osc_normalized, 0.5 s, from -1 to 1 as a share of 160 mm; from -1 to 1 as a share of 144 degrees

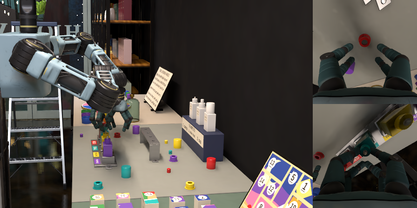R 322 41 98, -3 0 -100, -62 -79 2, 17, tips 18 -15 131, 19 18 130, -19 6 130, -19 -5 130. L 414 237 44, 4 7 -100, -85 53 0, 52, tips 19 34 131, 19 -34 131, -19 -34 131, -19 34 131. Base. Camera 238 -1669 523, 18 97 -19, 98 -18 2

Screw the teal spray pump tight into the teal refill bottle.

[0.120, 0.009, -0.004, -0.001, 0.001, -0.432, 0.98, 0.000, 0.000, 0.000, 0.000, 0.000, 0.000, 0.000, 0.000, 0.000, 0.000, 0.000, 0.000, 0.000, 0.002, 0.000, 0.000, 0.000, 0.000, 0.06, 0.000, 0.000, 0.000, 0.000, 0.000, 0.000, 0.000, 0.000, 0.000, 0.000, 0.000, 0.000, 0.000, 0.000, 0.000]
